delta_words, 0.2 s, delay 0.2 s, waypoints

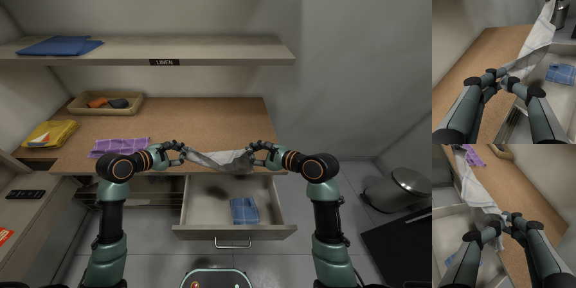R 127 465 382, -57 51 64, 48 -43 77, 0, tips 0 -2 145, 12 4 148, -12 1 146. L -120 465 382, 57 51 65, 48 43 -76, 0, tips 0 3 145, 12 -3 147, -12 -1 147. Base. Head 0 48. Camera 1465, 0 74 67, 100 0 0

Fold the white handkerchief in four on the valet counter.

R left 3 up 11 tipaway 0t500524484i500476487m500482490 L left 3 up 11 tipaway 0t500475484i500521488m500521488 B500500500
